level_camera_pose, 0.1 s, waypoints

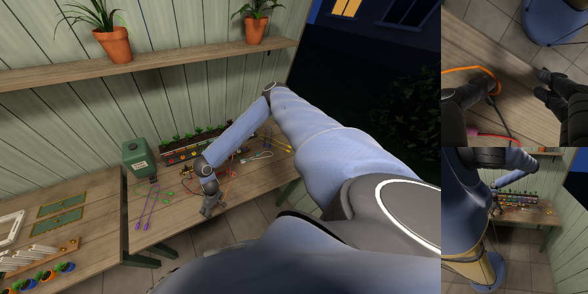R -45 854 299, 1 100 0, -60 0 -80, 62, tips 0 -42 177, 15 43 178, -15 43 178. Base. Camera 1736, 0 75 66, 100 0 0
R489713325501600500440500420062t500500500i500500500m500500500 B500500500

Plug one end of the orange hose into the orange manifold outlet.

R489709325501600500440500420058i500497500m500497500
